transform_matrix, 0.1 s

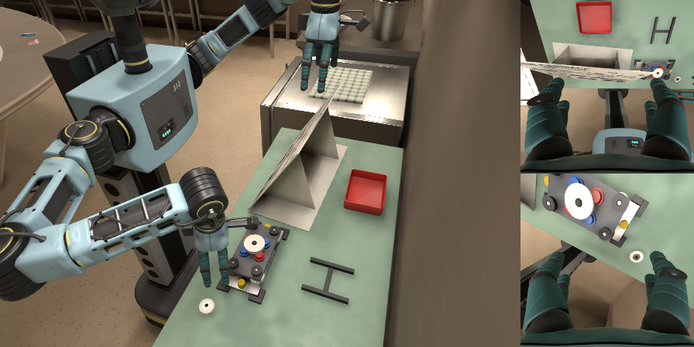R 370 -271 138, -12 15 -98, 44 -88 -19, 112, tips 19 -66 131, 19 66 131, -19 66 131, -19 -66 131. L 491 88 402, 0 0 -100, 0 -100 0, 112, tips 19 66 131, 19 -66 131, -19 -66 131, -19 66 131. Base. Camera 637 -611 729, -30 68 -67, 93 37 -5
right matrix: 0.887 0.444 -0.124 0.370 0.459 -0.876 0.149 -0.271 -0.042 -0.189 -0.981 0.138; gripper: 0.112; thumb: 0.019 -0.066 0.131; index: 0.019 0.066 0.131; middle: -0.019 0.066 0.131; ring: -0.019 -0.066 0.131
left matrix: 1.000 0.000 -0.001 0.491 0.000 -1.000 0.003 0.088 -0.001 -0.003 -1.000 0.402; gripper: 0.112; thumb: 0.019 0.066 0.131; index: 0.019 -0.066 0.131; middle: -0.019 -0.066 0.131; ring: -0.019 0.066 0.131
base: 0.000 0.000 0.000

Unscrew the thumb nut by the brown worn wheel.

right matrix: 0.950 0.291 -0.117 0.369 0.297 -0.954 0.034 -0.250 -0.101 -0.067 -0.993 0.125
left matrix: 1.000 0.000 -0.001 0.491 0.000 -1.000 0.002 0.088 -0.001 -0.002 -1.000 0.401
